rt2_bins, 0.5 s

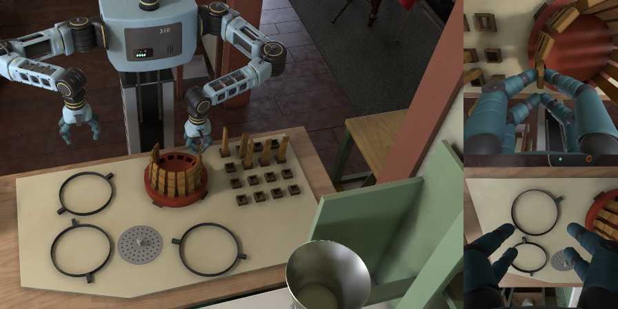R 393 -291 1139, 0 0 -100, 0 100 0, 65, tips 19 -40 131, 19 40 131, -19 40 131, -19 -40 131. L 431 80 1030, 0 2 -100, -1 -100 -2, 1, tips 19 8 130, 19 -10 131, -19 -5 130, -19 4 130. Base. Camera 1637 -260 2455, -61 24 -76, 28 96 7

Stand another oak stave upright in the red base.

0 128 128 128 128 128 128 109 128 128 128 128 128 128 128 128 128 128 128 128 128 128 122 128 128 128 226 128 157 144 128 89 156 128 91 155 128 166 156 128 128 128
